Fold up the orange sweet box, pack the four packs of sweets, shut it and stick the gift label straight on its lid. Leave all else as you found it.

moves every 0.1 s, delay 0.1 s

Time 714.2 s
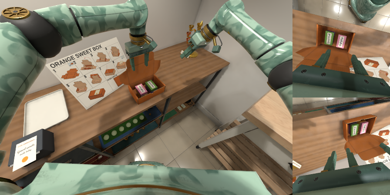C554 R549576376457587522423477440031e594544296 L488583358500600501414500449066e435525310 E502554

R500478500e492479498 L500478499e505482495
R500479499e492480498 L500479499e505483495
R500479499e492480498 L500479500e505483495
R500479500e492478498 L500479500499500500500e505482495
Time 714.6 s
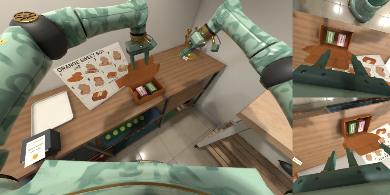C554 R550577380457587522423477440031e591545299 L488583362500600501414500449066e437528311 E502554

R500479500e491479499 L500478499e505482495
R499479500e491480499 L500479499e504483496
R500479500e491481499 L500480500e504484496
R500483500e491482499 L500483500e504487496
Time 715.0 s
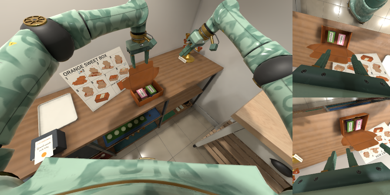C554 R550577383457587522423477441031e588546301 L488584364500600500414500449066e440529311 E502554

R500488499e492485499 L500488500e503490497
R499493499e494494501 L500494499
R500498500
hold
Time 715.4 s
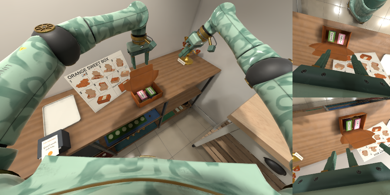C554 R550580384457587522423477440031e584547302 L489586366500600500414500449066e441532312 E502554

R500498500500500500500
hold
hold
B501499503
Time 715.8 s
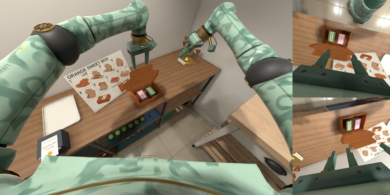C554 R550580384457587522423477441031e584547302 L489586366500600500414500449066e441532312 E502554

R500499500 B503494512
B508487526
B512480540
B516474552
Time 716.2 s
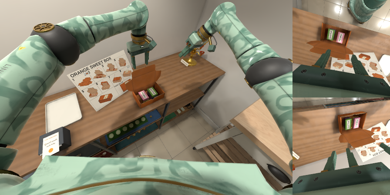C554 R550580384457587522423477440031e584547301 L489586366500600500414500449066e442532313 E502554

L500500501 B520469562
B522466568
B523465571
B523465571
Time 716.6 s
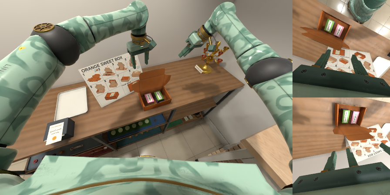C554 R550580384457587522423477441031e584547299 L488586366500600500414500449066e442532312 E502554

B521467567
B519470561
B515475550
B511481537
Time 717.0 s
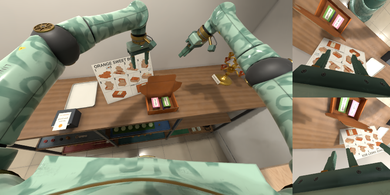C554 R550580384457587522423476441031e584547300 L488586366500600500414500449066e441532312 E502554

B507488522
hold
hold
hold
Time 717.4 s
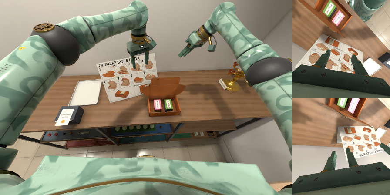C554 R550580384457587522423477441031e584547302 L488586366500600500414500449066e441532312 E502554

hold
hold
R513518484503487497500 L495512495507518498495
R525535467507474494500 L490523488513535495489
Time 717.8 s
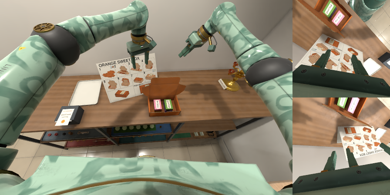C554 R550580384457587521424477439031e584547302 L488586366500600501412500452066e441532312 E502554

R530543460508469493500 L489528484516543493500
R530543460508468493500 L490527485516543493494
R531544460508468493500 L490528485516543494500
R532544460508468493500 L491528484516543494494
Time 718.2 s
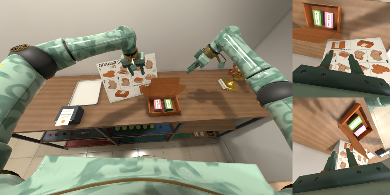C554 R563599368459590513457494410031e598560292 L484598360516597520402513514049e418542310 E502554

R531545462508468492500 L491527483516543493500
R525544469508469492500 L491527482516543493494
R499529498505479495500 L491527482516543494500
R476513524502490498500 L491528482517543494495
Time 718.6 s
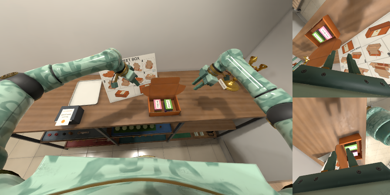C554 R574617355465593507500508400031e607570280 L480610353540589524432511572037e401558301 E502554

R475503524 L491528485517543493500
R489500510500499499500 L495526490515541494500
L513517511511529496500
L528508531506516497500
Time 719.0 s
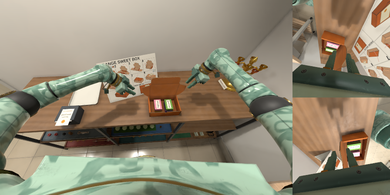C554 R567619362465594506506508401031e599570287 L478622348559580513485495599032e394569291 E502554

L523503527
hold
hold
L499498498501500500500
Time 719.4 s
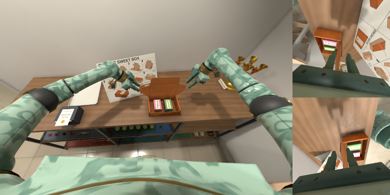C554 R566619362465594506506508401031e598570287 L485623356561578510494492600032e405571297 E502554

hold
hold
hold
hold
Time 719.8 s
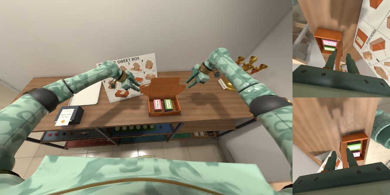C554 R566619362465594506506508401031e598570287 L485623356561578510494492599032e405571297 E502554

hold
R500499500
hold
hold
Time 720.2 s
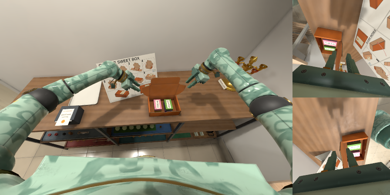C554 R566619362465594506506509401031e598570287 L485623356561578510494492599032e405571297 E502554

hold
R500499499
Le504511496
Le507520492
Le510523490
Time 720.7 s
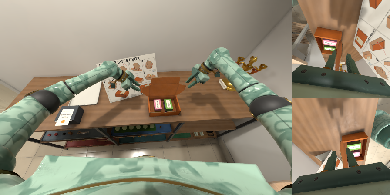C554 R566619362465594506506509401031e598570287 L485623356561578510494492599032e406573296 E502554

L500500499e511522490
Le513521490
Le515521490
L500500499e512515493
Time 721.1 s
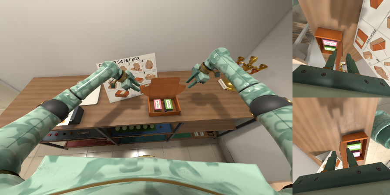C554 R566619362465594506506509401031e598570287 L485623356561578510494491599032e410582292 E502554

Le505507497
hold
hold
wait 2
Re493509499
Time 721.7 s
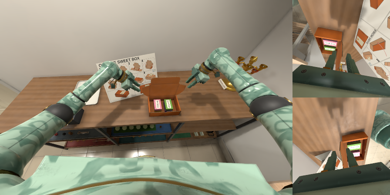C554 R566619362465594506506509401031e598570287 L485623356561578510494491599032e413586290 E502554

Re487516498
R499500499e484518499
Re482517500
Re481516500
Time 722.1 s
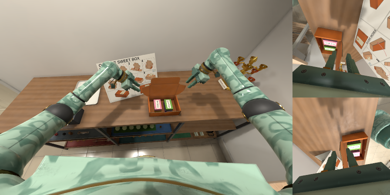C554 R566619362465594506506509401031e594575287 L485623356561578510494491599032e413586290 E502554

Re479514501
Re477513502
R499500500e476511502
Re481508502
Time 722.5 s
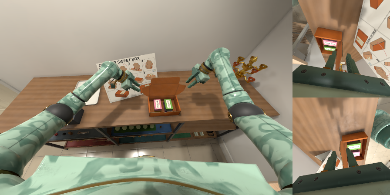C554 R567619362465593506506509401031e585582287 L485623356561579511494491599032e413586290 E502554

hold
hold
R494511501497500500500 L506508501496499500500
R488522501493501500500 L512517503493499500500
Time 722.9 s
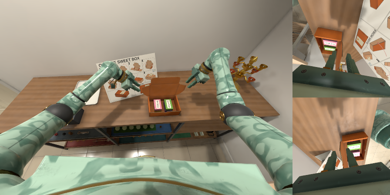C554 R566619362465594506506508401031e580583288 L485623356561578510494491599032e413586290 E502554

R487526501 L516521503495499500500
R491523501498500499500 L515520502
R494517499 L512514499500500500500
R496510499501500500469 L507508499500500500468
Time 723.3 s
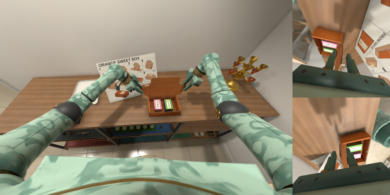C554 R562629362465594499505501400031e576582290 L491631357561579506493498600032e421587292 E502554

L503504500
R499501500
hold
R499499499500502500500 L500500499500498500500
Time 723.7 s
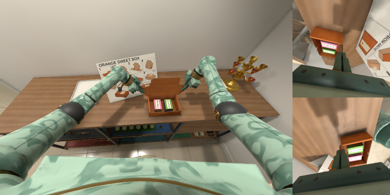C554 R561632363466594500505502400003e576583290 L493633358561579506493498600002e423587292 E502554

R499499496500512500500 L501500496500488500500
R499499493500523500500 L501501493500476500500
R497500488500535500500 L503502489500465500500
R495500486500543500500e498533465 L506502486499458500500e497525470
